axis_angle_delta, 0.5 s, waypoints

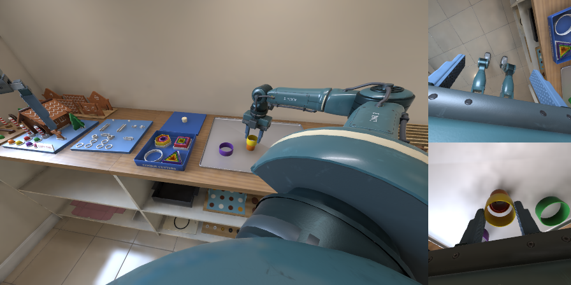R 325 -564 70, 0 0 -100, -99 -13 0, 49. L 511 57 323, 0 0 -100, 0 -100 0, 110. Base. Head -46 40. Camera 89 -61 484, 53 -55 -64, -72 -70 0

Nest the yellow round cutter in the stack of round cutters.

right position: 0.1 -0.1 -0.6; rotation: 0.16 -0.78 -0.61 0.2; gripper: 4.4
left position: 0.0 0.0 0.0
base: 0.0 0.0 0.0
